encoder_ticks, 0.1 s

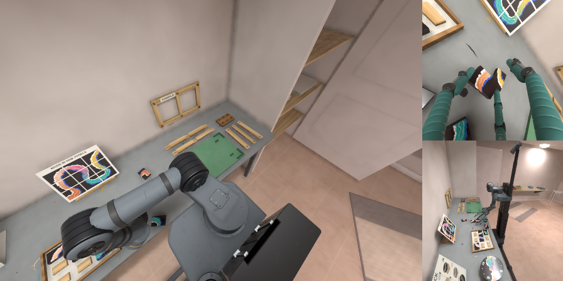R joints -10 -76 79 117 90 -60 126, 455 283 89, 75 -1 -66, 66 0 75, 89. Torso joints 968. Base. Head -41 52. Camera -2 120 946, 47 -41 -78, -65 -76 0
1931,1186,2943,3380,3073,1365,3476,89,968,0,0,2048,1583,2635

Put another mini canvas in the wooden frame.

1931,1187,2943,3379,3073,1365,3475,86,968,0,9,2048,1584,2635
